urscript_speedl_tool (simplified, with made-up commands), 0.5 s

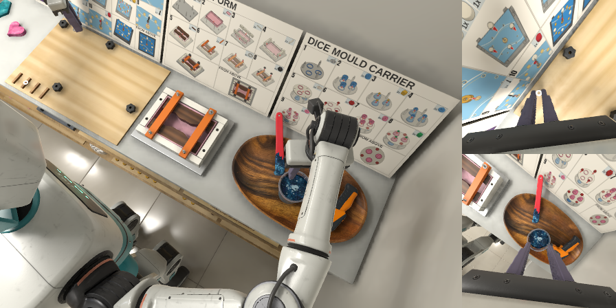R 178 751 211, 0 100 0, 100 0 -2, 45. L -547 917 806, 0 100 0, 27 0 -96, 14. Base. Camera 962, 0 94 33, 100 0 0

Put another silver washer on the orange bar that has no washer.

right: speedl(in_tool([0.000, 0.000, 0.000, 0.00, 0.00, 0.00]), a=5)
right: rq_move(166)
left: speedl(in_tool([0.053, 0.144, -0.105, 0.00, 0.00, 0.00]), a=5)
left: rq_move(232)
set_base([0.000, 0.000, 0.000])
